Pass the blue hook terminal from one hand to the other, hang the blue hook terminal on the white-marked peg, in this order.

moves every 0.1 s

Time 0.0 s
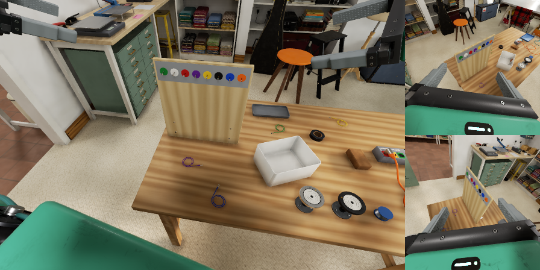C547 R558532338435544562551465579110e630588279 L435528352564548560560517422110e360583300

R501499498500500500460 L501499498
R497505498500503501460
R492515498499507502460
R487523499498510502465
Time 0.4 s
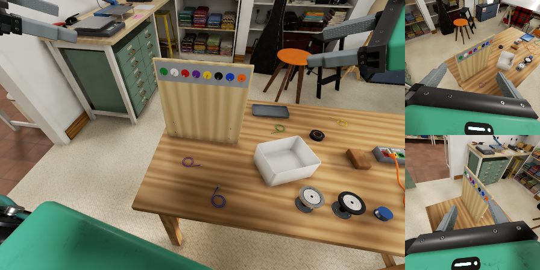C547 R555536338439544566557467575058e630590278 L435528352564548560560516422110e360583300

R484528499497512503500
R482533499497514503500
R482536498497515503500e488523498
R482538498497516503500e484525500
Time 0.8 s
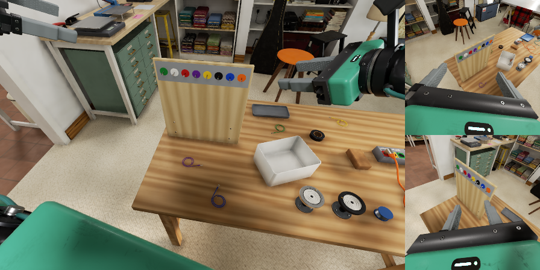C547 R547551339452545576573473562052e626599277 L435528352564548560560516422110e360583300

R482539498496517504500
R482538498496517504500
R483539498497516503500
R484540498497516503500
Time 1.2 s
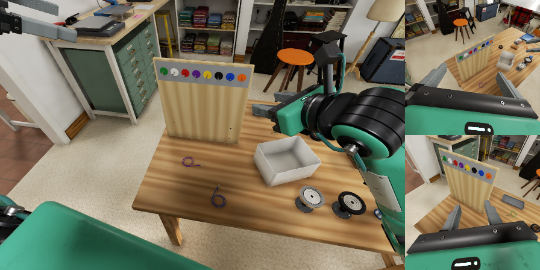C547 R539569338470547583588480543052e618609277 L435528352564548560560516422110e360583300

R485539498496516504500
R485539498496516504500e488509501
R485540497497516503500e501493505
R485540497497516503500e514466516
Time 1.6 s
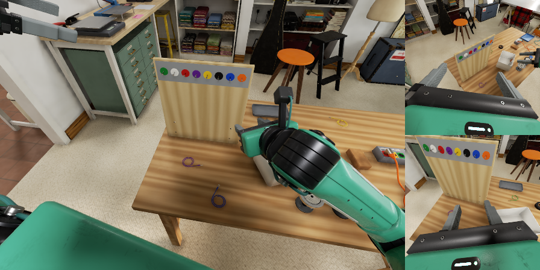C547 R532587338488550586597487521052e613613278 L435528352564548560560517422110e360583300

R486540497496516504500e519440527
R489541498495516504500e509434532
R490542497495516503500e491450531
R489543496496516503500e480473526
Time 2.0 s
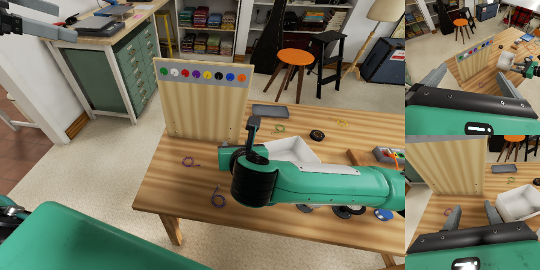C547 R527605338507554584600492496052e616590290 L435528352564548560560517422110e360583300

R489542496496516504500e472491520
R490542496495516504500e470498517
R490543496495516504500e468497517
R490544496496516504500e467494517
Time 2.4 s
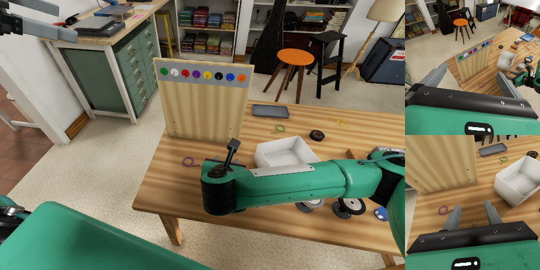C547 R522625337524559577596498472052e603587299 L435528352564548560560517422110e360583300

R491543496496516504500e467495515
R492541495496515503500e468497512
R493540495497513503500e471498510
R494537496498509502500e475497508
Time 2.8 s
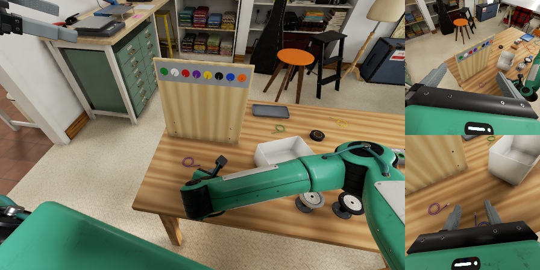C547 R519643335536563568588500453052e589585304 L435528352564548560560517422110e360583299

R494532498e478492508
R495526498e480487508
R496522498e484490506
R498514499e488493504
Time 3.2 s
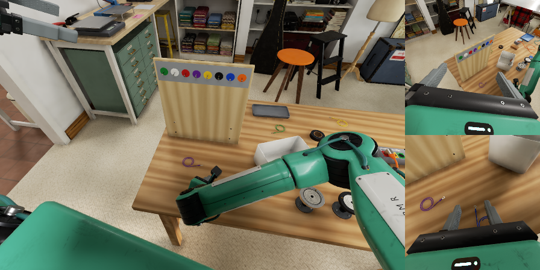C547 R517654335537564567587500452052e580581307 L435528352564548560560516422110e360583299

hold
R500500499
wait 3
R500499498
hold
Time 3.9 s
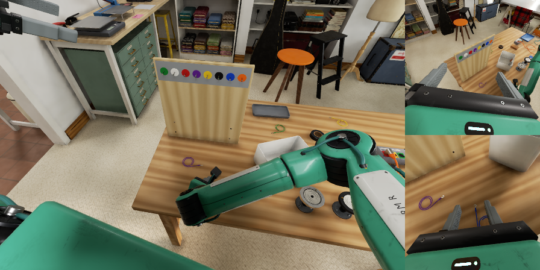C547 R516655335537564567588500452052e579580308 L435528352564548560560517422110e360583299

R501498498
hold
hold
hold
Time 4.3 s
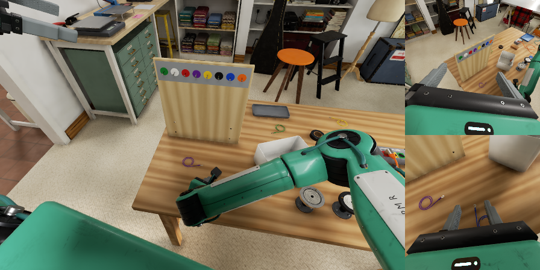C547 R517655335537564567588500452052e579580308 L435528352564548560560516422110e360583299

R503509503500501500466
R506518507
R507520508
R506518507
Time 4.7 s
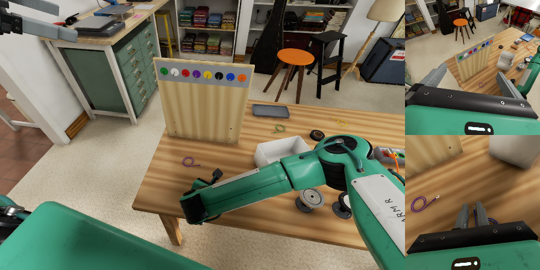C547 R519662338538564567587500451018e580583307 L435528352564548560560516422110e360583299

R504515505
R503513503
R502510501
R501507500
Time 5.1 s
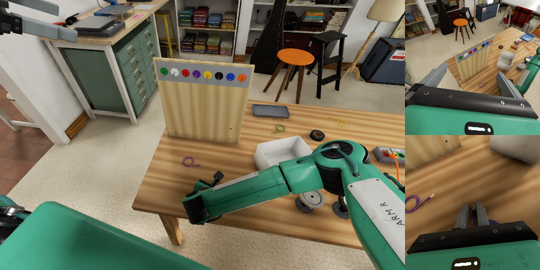C547 R520668340538564567587500451018e580587306 L435528352564548560560516422110e360583299

R501503500500501501500
hold
R500499499500500500500
R500499499500500500482
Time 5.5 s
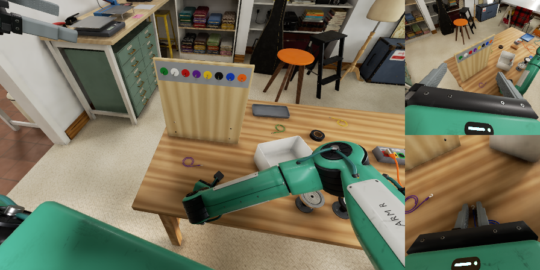C547 R520668340538564566587500450018e580588306 L435528352564548560560517422110e360583299

R501499499500500500500
hold
hold
R500499499
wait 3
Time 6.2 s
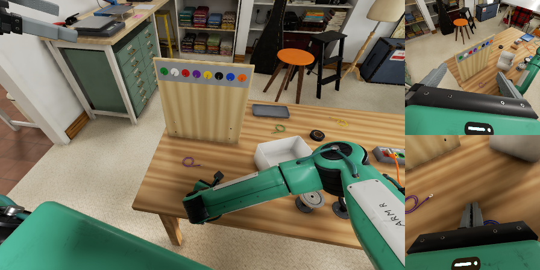C547 R520668340538564566587500450003e580588306 L435528352564548560560516422110e360583299

R501489499e500490503 L503500497497500498460
R500478499 L506502496494500497460
R500469499 L509504495492500496460
R500465499500499501500 L511505494491500494460
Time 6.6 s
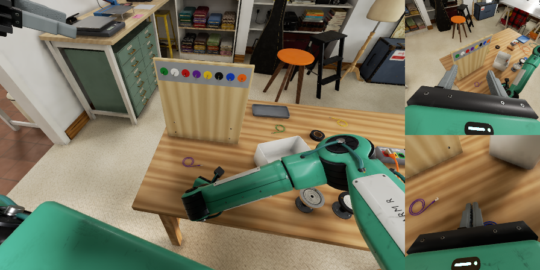C547 R520660340538565566587500450003e581582307 L437529351566549556561508421057e360582299

R499464500501496506500 L511504494490500494471
R497465500502494512500 L510504494490500494500
R496465500502493515500 L511503494490500494500
R495464500501492516500e531477494 L511504494490500494500
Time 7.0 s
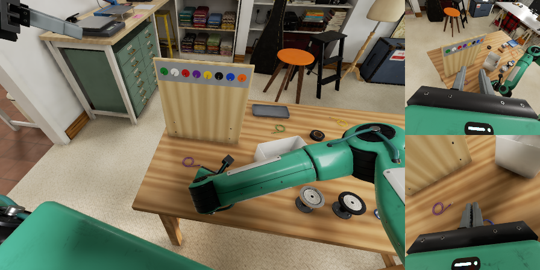C547 R518645340522568570589514457003e592573306 L442532349571551548561490421028e359582299

R494463501501491516500 L511504494490500494500
R493463501502491516500 L511504494490500494500
R493464500502492516500 L511503495490500494500
R494463500502492516500e529486487 L511503495490500494500
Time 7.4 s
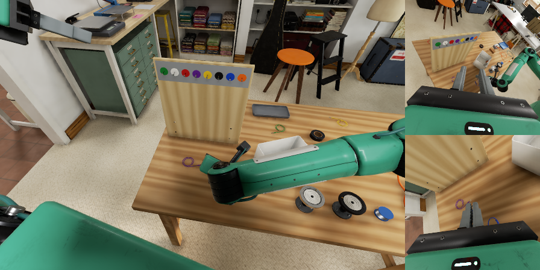C547 R515629341496569573588537469003e606566302 L446534347576551541559472424028e359582299

R494462500502491516500e530486485 L511503495490500494500
R493462500502491515500e529492484 L511503495490500494500
R492462500502492516500e527494484 L511503495490500494500
R492463500501492516500e523494485 L511503495490500494500
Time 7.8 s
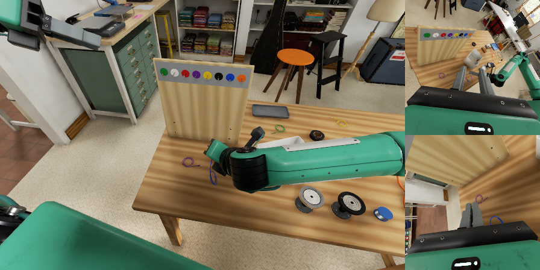C547 R512614341472563573580558481003e618562295 L451536346580549533556455430028e360584299

R492462500501491516500e523495484 L511503495490500494500
R492462500502491516500e519497485 L511502496490500494500
R491460500502492516500e519499486 L511501496490500494500
R491461500502492516500e514502488 L511503496490500494500
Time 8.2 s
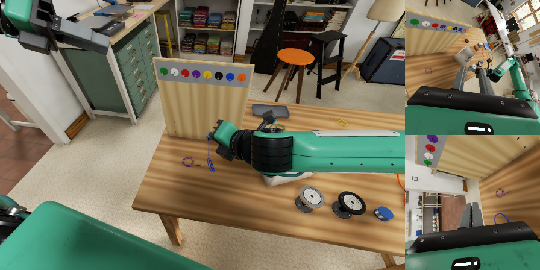C547 R507597342449552569565575492003e626559289 L456537345585546525551440438028e360584299

R491461501502492516500e514499489 L511502496490500494500
R490462500502491516500e510502491 L511502496490500494500
R490461500502491516500e507504493 L511501496490500494500
R490461500502492516500e506502495 L512502496490500494500
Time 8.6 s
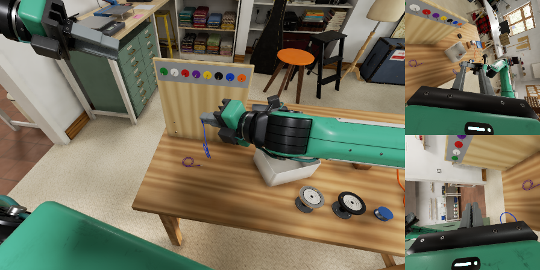C547 R503580343430535562546589501003e631559285 L460538344589542519545427449028e360585299

R489461501502492516500 L512502497491500494500
R487461501502491516500 L511501497490500493500
R487462501502491516500 L511501497490500493500
R486463502502492516500e493509506 L511501497490500494500
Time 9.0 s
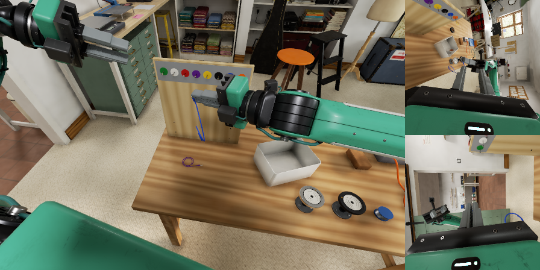C547 R497563344416516552523597508003e631562285 L465539343593535513537416461028e361587300

R484464502502492516500 L512500497490500494500
R482465502501492516500 L511500497490499494500
R481468504501492515500 L511501497491500494500
R480472504502493514500 L510501498491500495500
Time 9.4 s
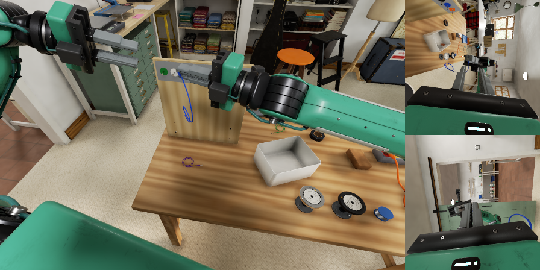C547 R489548346409494542499599511003e624566290 L470540343596528508529408475028e362589300

R480479504502494513500 L509500498492500495500
R482485504501495512500 L508499498494500496500
R484490503501496509500 L507499498495500497500
R488494502501497507500 L505499498496500498500
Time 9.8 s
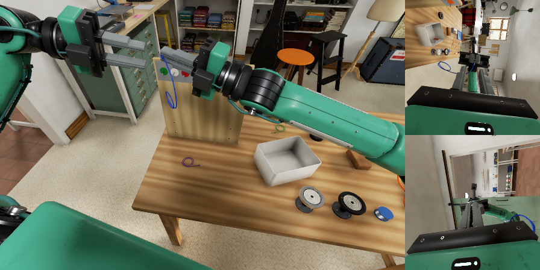C547 R482542348408479535483598512003e614575295 L473540343597524506524404484028e362589300

R494497500 L503499498498500498500
hold
hold
hold
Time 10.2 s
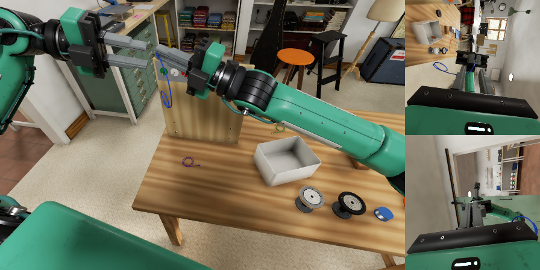C547 R479541349409475533478597513003e612578296 L474540343598521505522403487028e363590300

hold
hold
L501499497
hold
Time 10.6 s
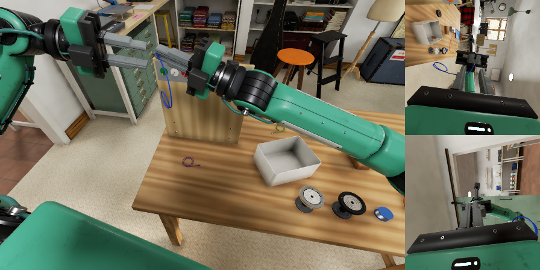C547 R479541349409475533478597513003e612578296 L474540342598521505522403487028e363590300

L501498497
hold
hold
hold
L507501499501500500487
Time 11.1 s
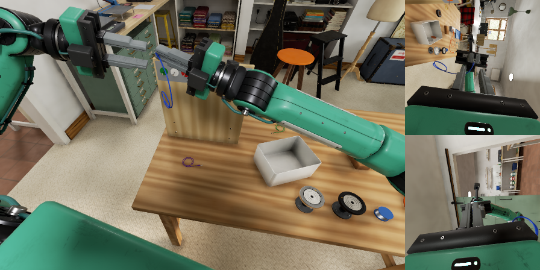C547 R479541349409475533478597513003e612578296 L474540342598521505522403487028e363590300

L514502499502500501500
L514502499502499501500
L510501499502499500500
R500499498 L505500498
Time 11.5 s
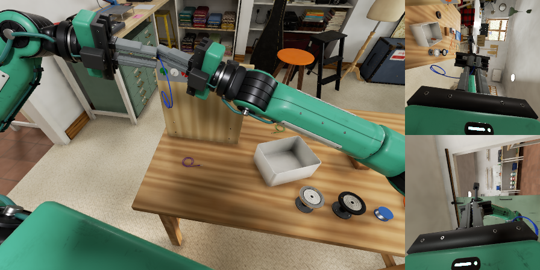C547 R479541349409475533478597513003e612578296 L479541343597522506523404484015e362587302

hold
hold
L501499499500500500485
hold
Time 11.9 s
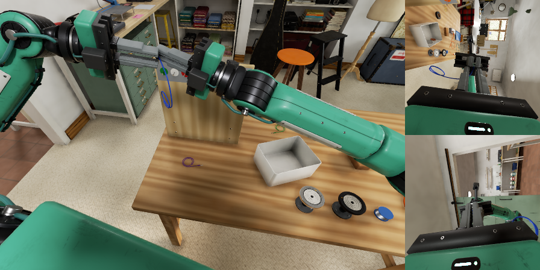C547 R479541349409475533478597513003e612578296 L480541343597522507522404484009e363587302

hold
hold
L500499498
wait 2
R501499499500499500525
hold
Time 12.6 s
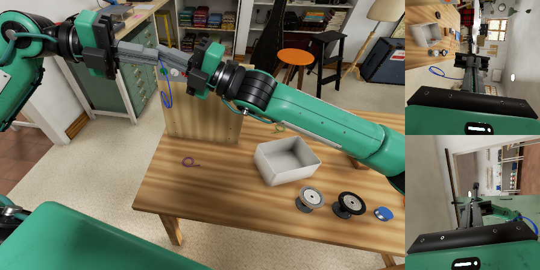C547 R479541349409475532478597512011e612577296 L479541343597522507522404484003e363587302

R501499498
hold
hold
hold
R509501495500500500516 L494503500501500501500
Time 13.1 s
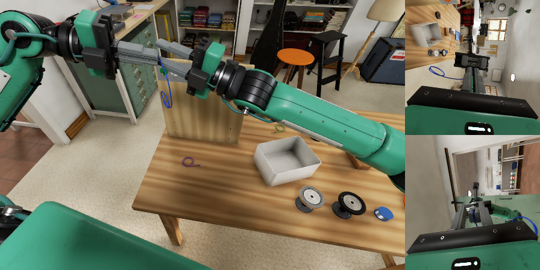C547 R479541349409475532478597512028e612577296 L479541343597522507522404484003e363587302

R519503492 L489506503502499502500
R527505490 L490509505504497505500
R531505488 L493512507506495508500
R535506486 L495515510507494510500
